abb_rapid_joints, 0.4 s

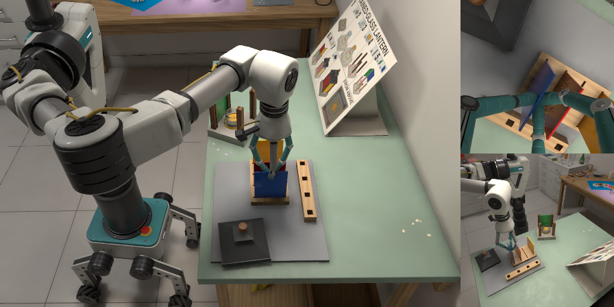R joints 116 46 -108 111 103 -83 -35, 568 -200 966, 0 0 -100, -11 99 0, 0, tips 0 -6 199, 4 4 199, -4 4 199. Torso joints 310. Base. Camera 580 -836 1705, -12 68 -72, 99 12 -4
MoveAbsJ [115.6,46.5,-108.0,111.5,102.7,-83.2,-34.6], vmax, fine, tool0;
g_MoveTo 0.0;
Set_thumb [0.0,-6.2,198.7];
Set_index [4.3,3.9,198.9];
Set_middle [-3.5,3.9,198.9];
Set_torso [310.2];
Set_base [0.0,0.0,0.0];

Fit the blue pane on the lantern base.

MoveAbsJ [118.6,46.1,-107.3,110.3,105.9,-85.5,-35.5], vmax, fine, tool0;
g_MoveTo 30.7;
Set_thumb [0.0,15.9,188.9];
Set_index [-21.4,-13.0,184.5];
Set_middle [20.7,-12.5,185.0];
Set_torso [311.0];
Set_base [-0.1,0.0,0.0];
